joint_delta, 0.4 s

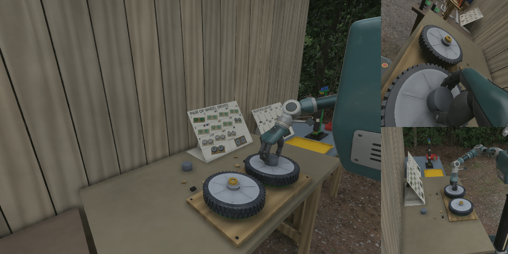R joints 23 77 -45 109 105 -52 -63, 400 -262 111, 1 0 -100, 25 97 0, 48, tips 14 15 124, 24 78 125, 6 78 125, -10 43 56, -22 42 51. Torso joints 776. Base. Camera 23 437 501, 77 -56 -31, -60 -80 -5

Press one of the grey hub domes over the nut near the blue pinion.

R488484492480493509483485t505543485i498478495m500479494r500499500l500500500 B500500500
